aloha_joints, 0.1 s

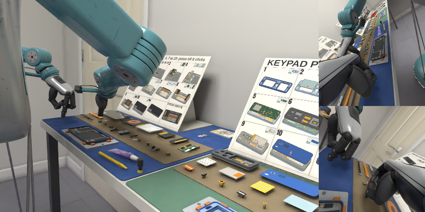R joints 60 9 -92 85 30 -27 37, 423 161 41, 7 33 -94, 47 82 32, 0, tips 18 36 107, 19 54 108, 7 44 68. L joints -2 65 -28 133 50 -47 -5, 305 217 42, 0 0 -100, -59 81 0, 0, tips 21 -44 80, 17 -48 124, 6 -44 75. Torso joints 336. Base. Camera 24 -680 252, 61 77 -19, 78 -62 4
[-0.032, 1.127, -0.491, 2.316, 0.872, -0.818, -0.090, 0.00, 0.021, -0.044, 0.080, 0.017, -0.048, 0.124, 0.006, -0.044, 0.075, 1.048, 0.155, -1.602, 1.481, 0.521, -0.480, 0.648, 0.00, 0.018, 0.036, 0.107, 0.019, 0.054, 0.108, 0.007, 0.044, 0.068, 0.336, 0.000, 0.000, 0.000]

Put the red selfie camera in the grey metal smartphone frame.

[-0.032, 1.127, -0.491, 2.316, 0.871, -0.818, -0.090, 0.00, 0.021, -0.044, 0.080, 0.017, -0.048, 0.125, 0.007, -0.044, 0.075, 0.938, 0.169, -1.493, 1.494, 0.442, -0.494, 0.739, 0.00, 0.018, 0.039, 0.105, 0.020, 0.051, 0.107, 0.006, 0.043, 0.069, 0.336, 0.000, 0.000, 0.000]
